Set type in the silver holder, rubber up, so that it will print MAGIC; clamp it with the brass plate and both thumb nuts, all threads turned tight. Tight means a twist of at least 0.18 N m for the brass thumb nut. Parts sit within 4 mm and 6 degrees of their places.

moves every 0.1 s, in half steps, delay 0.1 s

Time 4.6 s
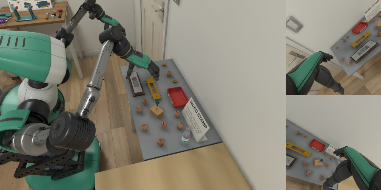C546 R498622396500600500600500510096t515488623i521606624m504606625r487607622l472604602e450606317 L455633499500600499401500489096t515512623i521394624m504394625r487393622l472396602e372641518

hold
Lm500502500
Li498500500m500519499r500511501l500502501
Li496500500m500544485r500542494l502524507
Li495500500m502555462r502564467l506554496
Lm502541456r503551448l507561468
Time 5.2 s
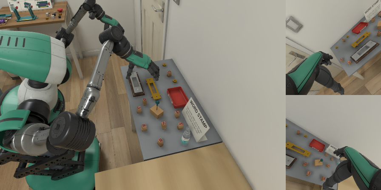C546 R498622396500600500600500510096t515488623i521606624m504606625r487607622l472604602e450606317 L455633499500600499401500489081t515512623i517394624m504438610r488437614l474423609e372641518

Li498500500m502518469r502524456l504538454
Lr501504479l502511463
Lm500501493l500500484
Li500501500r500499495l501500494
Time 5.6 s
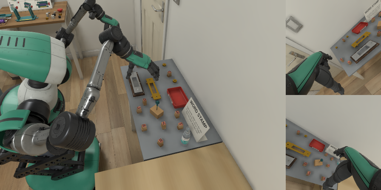C546 R498622396500600500600500510096t515488623i521606624m504606625r487607622l472604602e450606317 L455633499500600499401500489072t515512623i516395624m506456578r490461570l479461562e372641518

L507508498501510498500t500494501i500506501
L516522495499524496500t500489501i500511501
L523534493499534496500t500488501i500515501
L526536492500538494500t500487500i500514500
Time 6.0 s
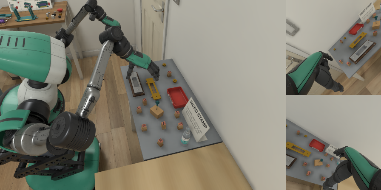C546 R498622396500600500600500510096t515488623i521606624m504606625r487607622l472604602e450606317 L458637498502600499400502505056t515502624i516406625m506457575r490460566l479461559e371642517

R498498499 L526536492498538493500t500487500i500513500
L526536492498538493500t500487500i500513500
L527536495498538493500t500487500i500513500
L527536495498538493500t500489500i500510500
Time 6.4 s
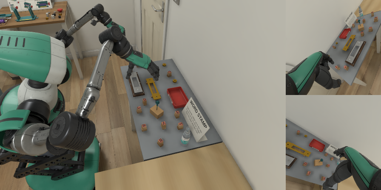C546 R497622396500600500600500510096t515488623i521606624m504606625r487607622l472604602e450606317 L465645496506600498406507533032t515487624i516423625m506457575r490460566l479461559e370643517

L528536493498538495500t500490500i500504500
L526536492496538494500t500499500i500503500
L526536492496538494500t501487497i501516496m500500497r500500498l500499499
L525536494496538494500t500498500i499502500m501500500r500500499l500500501
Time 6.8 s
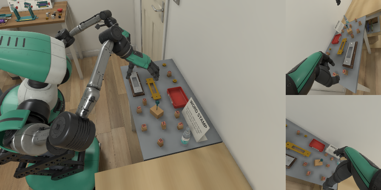C546 R497622396500600500600500510096t515488623i521606624m504606625r487607622l472604602e450606317 L471653495509599493419511558019t515478624i516432625m506457574r490460566l479461559e373643518

L527536495496538494500t500490498i500508498m500500499r500500499l500500499
L527536495496538494500t499504501i499492502m500500502r500500501l500500501
L523538493495538496500
L519540494495538496500m500500501
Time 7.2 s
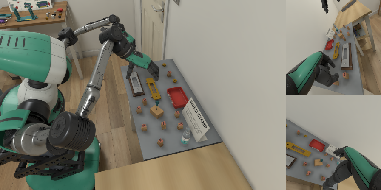C546 R497622396500600500600500510096t515488623i521606624m504606625r487607622l472604602e450606317 L476662493509599487439516578016t515475624i515431625m506457574r490460566l479461559e380640518

L516542497495540496500
L511544499495538496500
L506538500497532497500
L504530499496522499500
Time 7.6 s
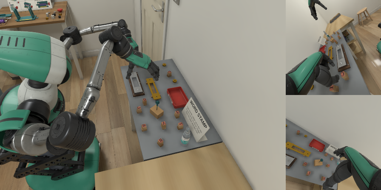C546 R498622396500600500600500510096t515488623i521606624m504606625r487607622l472604602e450606317 L479671493508598482463520591019t515477624i515429625m506457575r490460566l479461560e388638517

L502520501498512499500
L500512500500506500500
L498508499
hold
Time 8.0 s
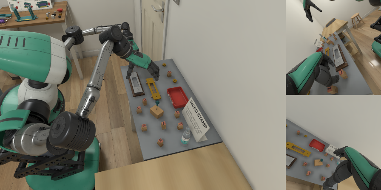C546 R497622396500600500600500510096t515488623i521606624m504606625r487607622l472604602e450606317 L479674493507598480468521593019t515477624i515429625m506457575r490460566l479461560e390638517

L498502499
hold
L500500500
L500500500
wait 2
L498516495500498500500
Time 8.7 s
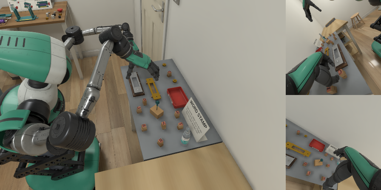C546 R497622396500600500600500510096t515488623i521606624m504606625r487607622l472604602e450606317 L479675493507598480468521592019t515477624i515429625m506457575r490460566l479461560e390638517

L494530492500496500500
L496534494
L498530499
L500524500
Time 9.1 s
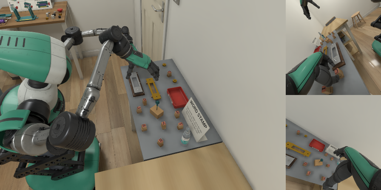C546 R497622396500600500600500510096t515488623i521606624m504606625r487607622l472604602e450606317 L478681491507598480466521592019t515477624i515429625m506457575r490460566l479461560e388639517

L500518500
L500510500
hold
hold
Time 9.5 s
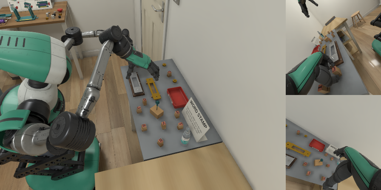C546 R497622396500600500600500510096t515488623i521606624m504606625r487607622l472604602e450606317 L478684492507598480466521592019t515477624i515429625m506457575r490460566l479461560e388640517

Lt501497500i500503500
Lt501495500i500505500
Lt500495500i500505500
Lt500496500i500505500
Lt500497500i500505500
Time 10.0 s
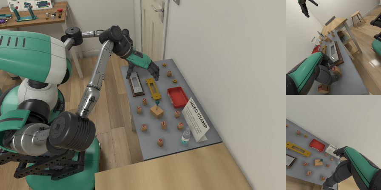C546 R497622396500600500600500510096t515488623i521606624m504606625r487607622l472604602e450606317 L478684492507598481467521592012t515472624i515434626m506457574r490460566l479461560e388640517

Lt500497500i500506500
Lt500497500i501506500
Lt499500500i500502499
Lt500494499i501507498m500500499r500500499l500500499
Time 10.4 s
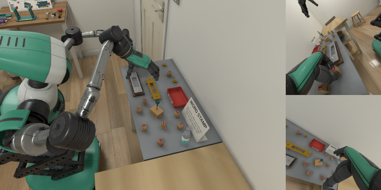C546 R497622396500600500600500510096t515488623i521606624m504606625r487607622l472604602e450606317 L478684492507598481467521592009t515471624i516438626m506457574r490460566l479461560e388640517

Lt501489497i501511496m500500497r500500497l501500497
L500496500t502485496i502513496
L498478499500498500500m500500497r500500497
L498460499501494498500t501485496i502514496m500500497r500500497l501500498
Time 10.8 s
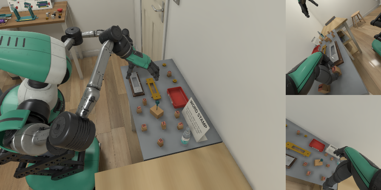C546 R498622396500600500600500510096t515488623i521606624m504606625r487607622l472604602e450606317 L478682492507598481466521592007t515470624i516440625m506457572r490460563l479461557e388639517

L499458497501482498500m500500497l501500498
L499466496500470500500m500500497r500500497l500500498
L501472492500464500500m500500497r500500497l500500498
L500476487500462500500
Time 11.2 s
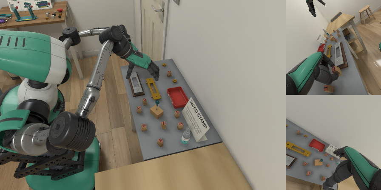C546 R497622396500600500600500510096t515488623i521606624m504606625r487607622l472604602e450606317 L479675491511598483449521584007t515470624i515440626m506456568r490460560l479461554e382640518

L501478484500462500500t502485495m500500497r500499497l500499498
L503482480500462500500
L504486476500462500500m500500497l500499498
L505490474500462500500
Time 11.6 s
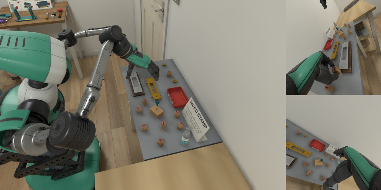C546 R497622396500600500600500510096t515488623i521606624m504606625r487607622l472604602e450606317 L479671487515598486428520566007t515470624i515440626m507456565r490459557l479460552e375643518

L507494473500462500500m500499498r499499499l500499499
L507498473498462499500
L506500470498464499500
L506500470500464500500r500498499
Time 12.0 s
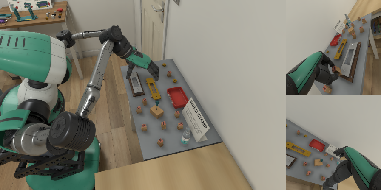C546 R497622396500600500600500510096t515488623i521606624m504606625r487607622l472604602e450606317 L481670481518598490412521544007t515470624i515440626m507455563r490458556l478459551e373645518

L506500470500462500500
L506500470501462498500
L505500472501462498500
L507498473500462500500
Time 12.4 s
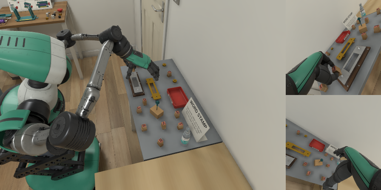C546 R497622396500600500600500510096t515488623i521606624m504606625r487607622l472604602e450606317 L483671475521598496404521518007t515470624i515440626m507455563r490457556l478459551e375643518

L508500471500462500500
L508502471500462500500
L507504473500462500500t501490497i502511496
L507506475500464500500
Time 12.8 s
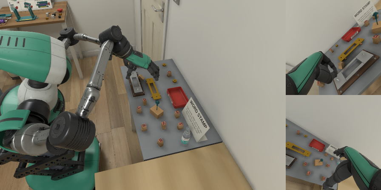C546 R497622396500600500600500510096t515488623i521606624m504606625r487607622l472604602e450606317 L484671469521598502403521491000t516460621i517449623m507455563r490457556l478459551e383639518

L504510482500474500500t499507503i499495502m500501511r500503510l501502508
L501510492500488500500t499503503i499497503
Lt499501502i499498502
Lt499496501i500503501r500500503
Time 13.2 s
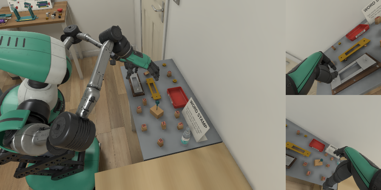C546 R497622396500600500600500510096t515488623i521606624m504606625r487607622l472604602e450606317 L485673467520598504404521479000t515464624i516446626m507456573r490460565l479461559e388636517

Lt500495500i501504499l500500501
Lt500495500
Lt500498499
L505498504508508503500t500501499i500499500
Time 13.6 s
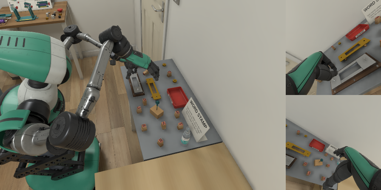C546 R497622396500600500600500510096t515488623i521606624m504606625r487607622l472604602e450606317 L485673467520598504404521479000t515460625i517448626m507456574r490460566l479461560e388636517

L514498509515518505500t500509500i499490501
L519500513521526505500t500516500i498482500
L519500513523528506500t500516500i498482500
L517498512524528504500
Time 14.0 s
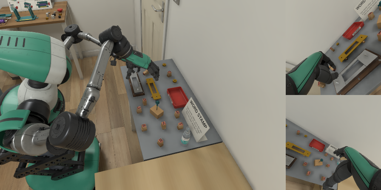C546 R498622396500600500600500510096t515488623i521606624m504606625r487607622l472604602e450606317 L488673470518597515402518498015t515474624i515433626m507456574r490460566l479461560e390635517

L519498513525526502500
L518500515525526502500
L516500514523528501500
L516500514523528500500
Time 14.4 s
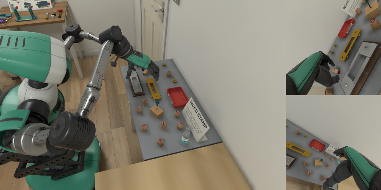C546 R498622396500600500600500510096t515488623i521606624m504606625r487607622l472604602e450606317 L492673473520594529403514521022t515478624i515428626m507456574r490460566l479461560e391634516

L516500514524526498500
L516500514525526496500
L516502514523526495500
L516502514523528493500
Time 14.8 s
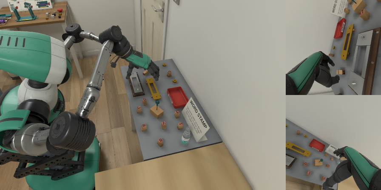C546 R497622396500600500600500510096t515488623i521606624m504606625r487607622l472604602e450606317 L496673477529587540410511542022t515479624i515428626m507456574r490460566l479461560e391634516

L514502513523528493500
L514502515522526493500
L514504515522526491500
L514508515523526489500
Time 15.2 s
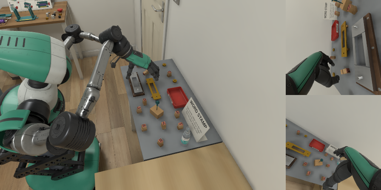C546 R497622396500600500600500510096t515488623i521606624m504606625r487607622l472604602e450606317 L500673480543577547421506561022t515479624i515428626m507456574r490460566l479461560e390636517

L514512513521528488500
L511516512519528488500
L507520511519526488500
L502520505517522489500
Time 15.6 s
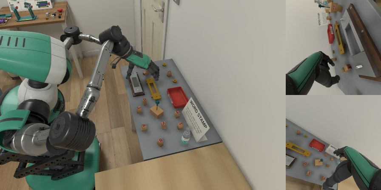C546 R497622396500600500600500510096t515488623i521606624m504606625r487607622l472604602e450606317 L503676483559565548436502576022t515479624i515428626m507456574r490460566l479461560e386638517

L501518503511516491500
L500516500506508496500
L499510502
L500506500
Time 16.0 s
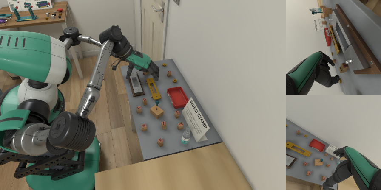C546 R497622396500600500600500510096t515488623i521606624m504606625r487607622l472604602e450606317 L504679483565560547441500581022t515479624i515428626m507456574r490460566l479461560e385640518

hold
L498502499
hold
hold
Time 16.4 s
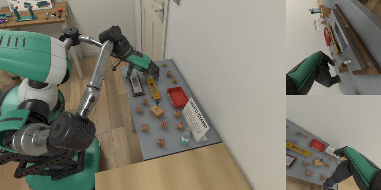C546 R497622396500600500600500510096t515488623i521606624m504606625r487607622l472604602e450606317 L504680483564560547441500581022t515479624i515428626m507456574r490460566l479461560e385640518

hold
L500502500
L499506497
L497510497
L497510497
L499510497498498499500
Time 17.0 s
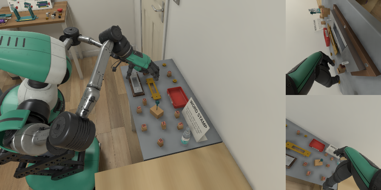C546 R497622396500600500600500510096t515488623i521606624m504606625r487607622l472604602e450606317 L503682483564560547441500581022t515479624i515428626m507456574r490460566l479461560e385640518

L499510496
L498510495500498500500
L497510497
L498510499
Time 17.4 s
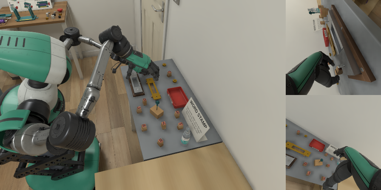C546 R497622396500600500600500510096t515488623i521606624m504606625r487607622l472604602e450606317 L503684482564560548440500580022t515479624i515428626m507456574r490460566l479461560e385640518

L500510500
L500510500
L498510499
L498508499
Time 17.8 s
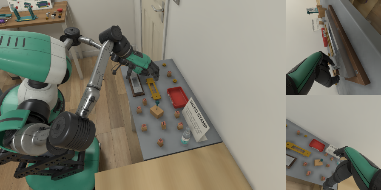C546 R497622396500600500600500510096t515488623i521606624m504606625r487607622l472604602e450606317 L503687482564560548440500580022t515479624i515428626m507456574r490460566l479461560e386640517

L500506500
hold
hold
Lt500499500i500503499
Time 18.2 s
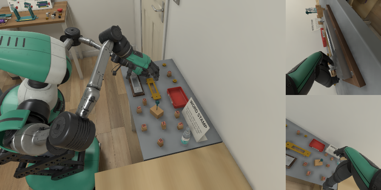C546 R497622396500600500600500510096t515488623i521606624m504606625r487607622l472604602e450606317 L503688482564561548440500580021t515478624i515428626m507456574r490460566l479461560e386641517

Lt500495500i500506499
Li500506500
Lt500496500
Lt500496500i500504500
Li500505500
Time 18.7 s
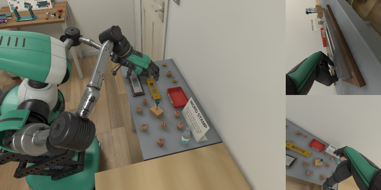C546 R497622396500600500600500510096t515488623i521606624m504606625r487607622l472604602e450606317 L503688482564560548440500580013t515473624i515434625m507456574r490460566l479461560e386641517

Lt500496500i501505500
Lt500496500i501505500
Lt500496500i501505500
Lt500501500i500502500
Lt500495499i500506498r500500499l500500499
